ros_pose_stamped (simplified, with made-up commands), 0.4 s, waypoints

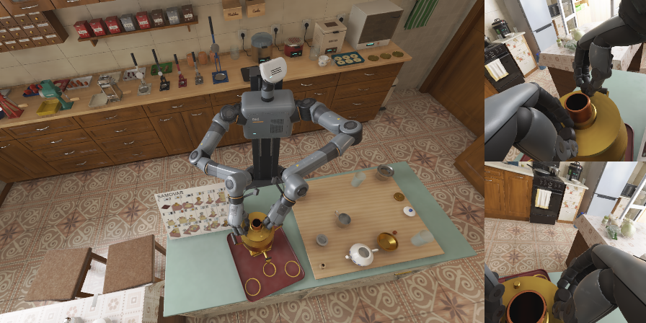R 682 -129 278, 15 31 -94, 91 -41 1, 17, tips 17 30 123, 25 65 125, 6 63 124, -14 42 57. L 640 -30 278, -13 -32 -94, -91 41 -1, 17, tips 17 -30 123, 25 -64 125, 6 -64 124, -14 -42 57. Base. Camera 1034 -65 1238, -60 -7 -80, -1 100 -8
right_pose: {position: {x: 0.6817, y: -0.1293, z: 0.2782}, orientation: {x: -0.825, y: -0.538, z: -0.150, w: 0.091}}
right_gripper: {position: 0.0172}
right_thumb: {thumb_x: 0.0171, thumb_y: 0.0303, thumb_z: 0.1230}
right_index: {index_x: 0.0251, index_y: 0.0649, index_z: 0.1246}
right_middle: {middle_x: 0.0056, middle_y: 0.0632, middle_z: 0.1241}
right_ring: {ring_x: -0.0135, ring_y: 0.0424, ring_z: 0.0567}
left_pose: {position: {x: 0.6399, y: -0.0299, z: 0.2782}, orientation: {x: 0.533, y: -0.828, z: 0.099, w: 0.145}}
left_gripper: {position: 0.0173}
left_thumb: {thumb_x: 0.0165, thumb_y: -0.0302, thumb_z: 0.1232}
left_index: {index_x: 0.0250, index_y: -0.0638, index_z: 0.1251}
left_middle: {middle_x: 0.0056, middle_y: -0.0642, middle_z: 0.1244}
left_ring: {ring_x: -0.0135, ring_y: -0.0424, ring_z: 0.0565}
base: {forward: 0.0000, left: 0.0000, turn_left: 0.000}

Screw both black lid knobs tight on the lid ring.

right_pose: {position: {x: 0.6828, y: -0.1299, z: 0.2796}, orientation: {x: -0.815, y: -0.552, z: -0.148, w: 0.094}}
right_gripper: {position: 0.0040}
right_thumb: {thumb_x: 0.0172, thumb_y: 0.0309, thumb_z: 0.1229}
right_index: {index_x: 0.0251, index_y: 0.0649, index_z: 0.1250}
right_middle: {middle_x: 0.0056, middle_y: 0.0640, middle_z: 0.1239}
right_ring: {ring_x: -0.0134, ring_y: 0.0422, ring_z: 0.0568}
left_pose: {position: {x: 0.6411, y: -0.0290, z: 0.2791}, orientation: {x: 0.547, y: -0.818, z: 0.102, w: 0.144}}
left_gripper: {position: 0.0040}
left_thumb: {thumb_x: 0.0165, thumb_y: -0.0309, thumb_z: 0.1233}
left_index: {index_x: 0.0250, index_y: -0.0639, index_z: 0.1241}
left_middle: {middle_x: 0.0056, middle_y: -0.0643, middle_z: 0.1236}
left_ring: {ring_x: -0.0133, ring_y: -0.0417, ring_z: 0.0569}
